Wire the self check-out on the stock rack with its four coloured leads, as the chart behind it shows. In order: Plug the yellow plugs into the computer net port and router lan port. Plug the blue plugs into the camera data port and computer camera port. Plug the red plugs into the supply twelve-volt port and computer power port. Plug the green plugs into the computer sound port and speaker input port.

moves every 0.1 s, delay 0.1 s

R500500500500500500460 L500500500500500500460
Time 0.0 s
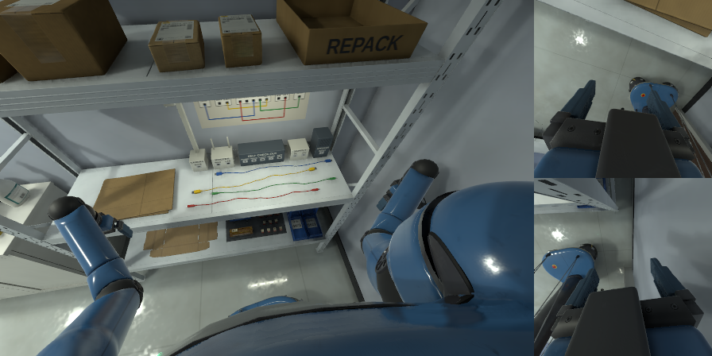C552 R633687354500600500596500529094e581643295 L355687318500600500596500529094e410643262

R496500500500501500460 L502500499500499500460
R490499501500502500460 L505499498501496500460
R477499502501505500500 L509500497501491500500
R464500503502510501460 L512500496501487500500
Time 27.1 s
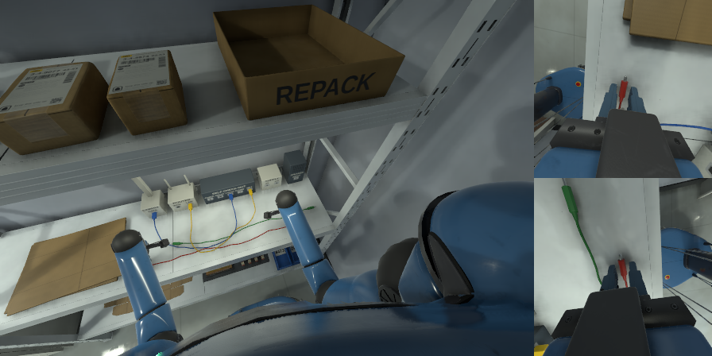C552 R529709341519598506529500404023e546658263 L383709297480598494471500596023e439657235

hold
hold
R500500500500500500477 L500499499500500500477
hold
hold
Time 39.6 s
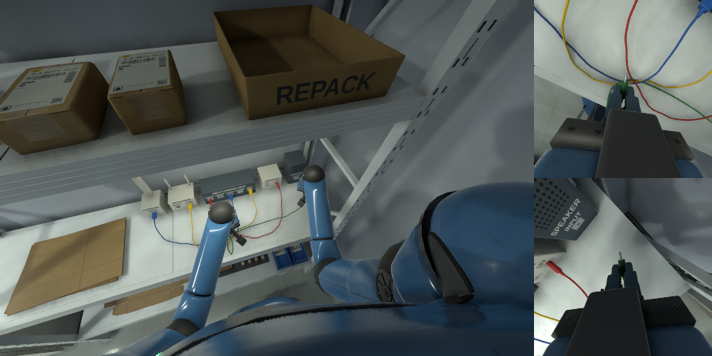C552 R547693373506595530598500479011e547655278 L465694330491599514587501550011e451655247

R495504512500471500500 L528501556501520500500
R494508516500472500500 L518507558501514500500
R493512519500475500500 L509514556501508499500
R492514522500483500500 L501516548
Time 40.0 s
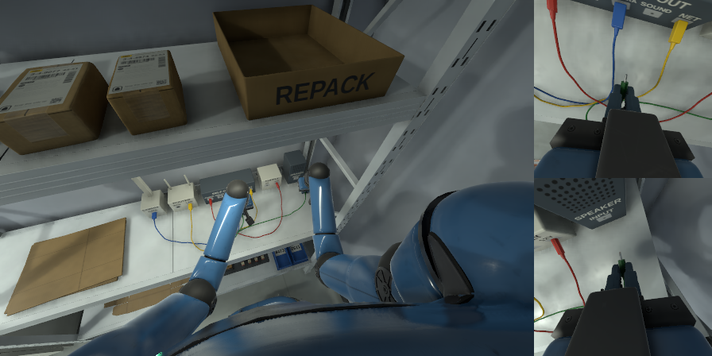C552 R545697380494595530598500521011e548654284 L473697354494599516595501530011e456647268

R492513522500492500500 L497514538
R493507518500497500500 L495508527501501500500
R495502512 L496502517
R498499505 L498500508
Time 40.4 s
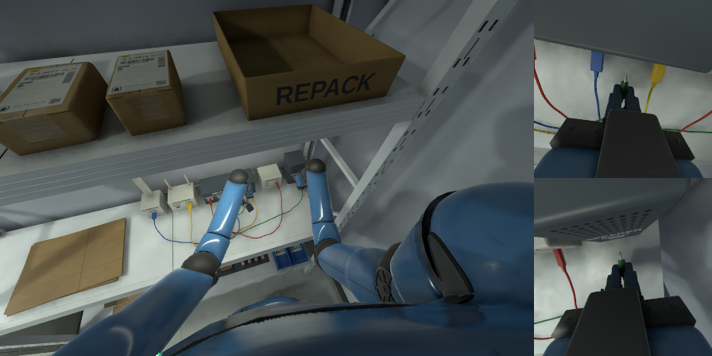C552 R542701388491595529596500528011e548651291 L472701367495599516596500528011e457640279

hold
hold
hold
hold
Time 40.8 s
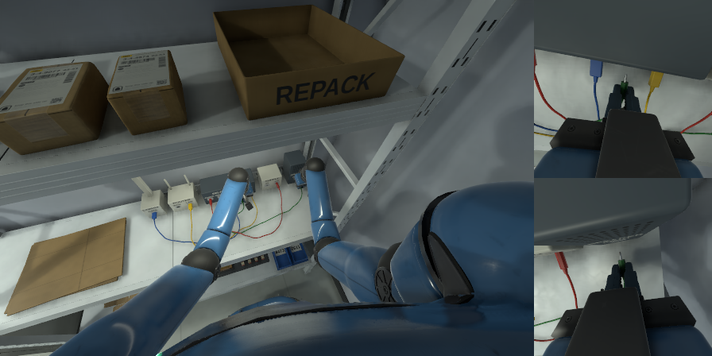C552 R542700389491595529596500528011e548651292 L472701368495598517596500528011e457639280

hold
hold
hold
hold
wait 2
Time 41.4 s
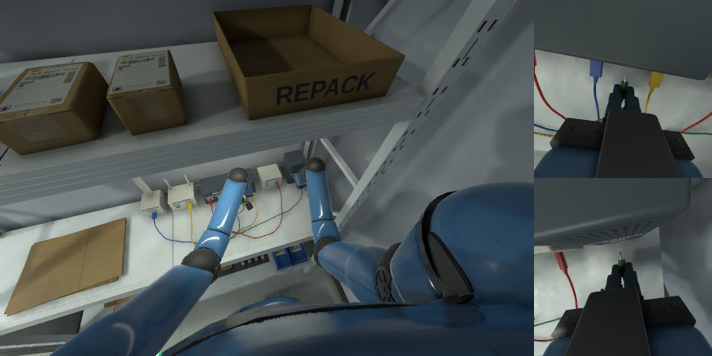C552 R542700389491595529596500528011e548651292 L472701368495598517596500528011e457639280

R499500504 L498499505498500499500
R498500509 L497499509496500499500
R497499511 L497499510
R497500510 L497499509
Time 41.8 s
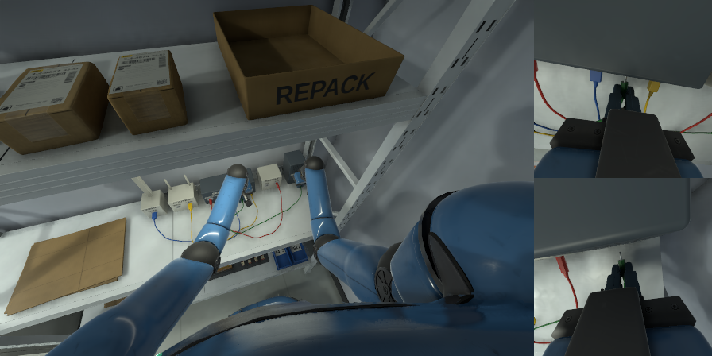C552 R541700392491595529596500528011e548650295 L471701371496599513596500528011e457635285

R497500509501499500500 L497499509
R497498509 L497499509
R496498513 L497499511
R496500514 L496499514502499500500
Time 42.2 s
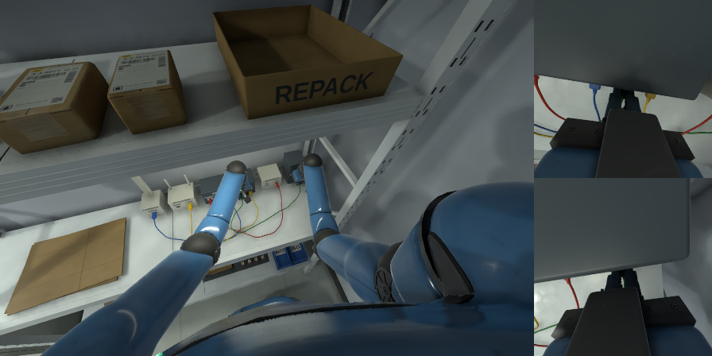C552 R540700396491595529596500529011e547648300 L470701375496599512596501528011e457631291

R496500513502500501500 L496499514503500500500
R496500514 L495499515504500501500
R496500514503500501500 L496499515
L496499513
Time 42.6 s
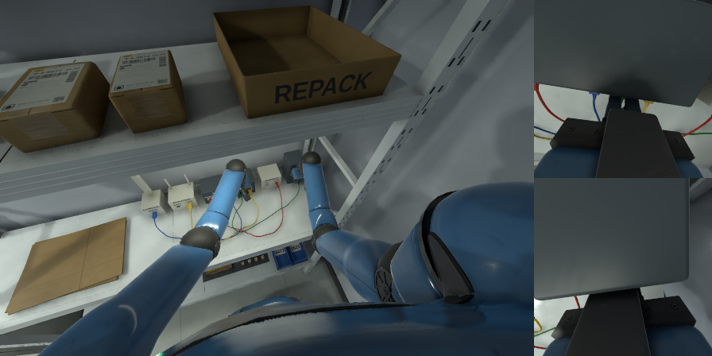C552 R539700399491595529596501529011e547647303 L469701377496599513596501528011e457629294

R498500507502500500500 L498499508502500500500
R500500501501500500500 L499499503501500500500
R500500500 L499499501
R499500501500500500500
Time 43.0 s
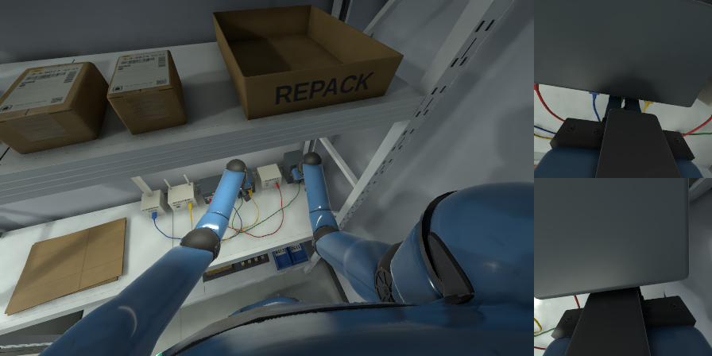C552 R540700396491595530596500529011e547648299 L470701375496599513596500528011e457631290

hold
hold
R500500500500500500500 L500500500500500500500 B500500500
hold
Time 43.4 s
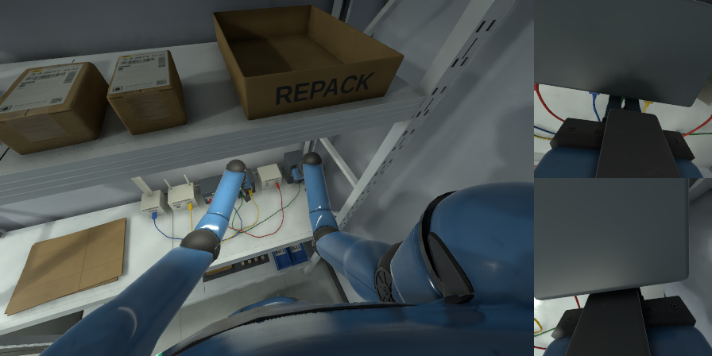C552 R539700396491595529596500529011e547648299 L470701375496599513596500528011e457631290

hold
hold
R500500500 L500500500
hold
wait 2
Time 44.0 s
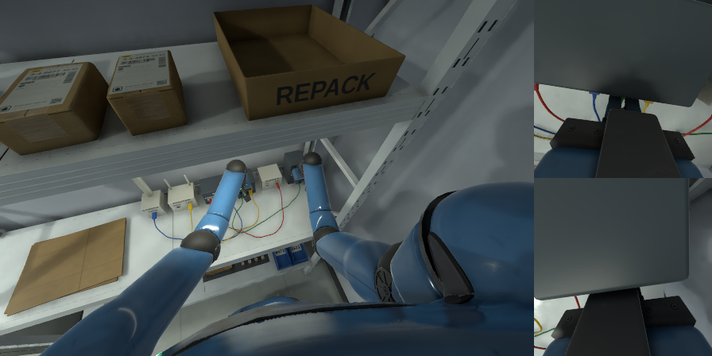C552 R540700396491595529596500529011e547648299 L470701375496599513596500528011e457631290

R500500500500500500511 L500500500500500500511
hold
hold
hold
hold
